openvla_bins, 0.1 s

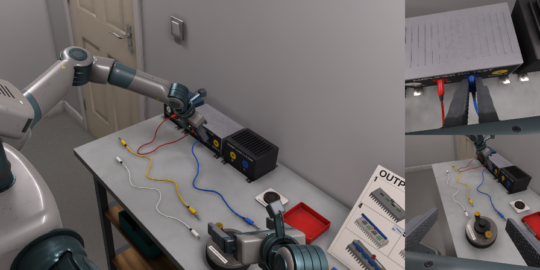R 87 203 897, -28 -4 96, 96 -3 28, 128. L 2 7 1563, 34 54 77, 65 46 -61, 14. Base. Camera 974, 3 -81 -58

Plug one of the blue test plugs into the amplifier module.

128 128 128 128 128 128 255 128 128 128 128 128 128 0 128 128 128
